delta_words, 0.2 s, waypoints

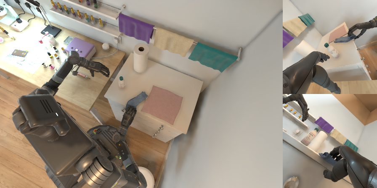R -30 1085 350, 34 49 80, 19 -87 45, 44, tips 15 19 124, 21 79 125, 4 78 125, -13 74 122, -28 75 109. L -256 965 576, 18 98 -1, -98 18 6, 96, tips 15 12 123, 21 -106 124, 4 -106 125, -13 -107 122, -28 -104 102. Base. Camera 1397, 4 91 41, 100 -5 0

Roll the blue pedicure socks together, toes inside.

R left 1 up 1 near 2 tipaway 0 close 8t500503500i500495500m500495500r500496500l500497500 L right 0 tipaway 0 B500500500
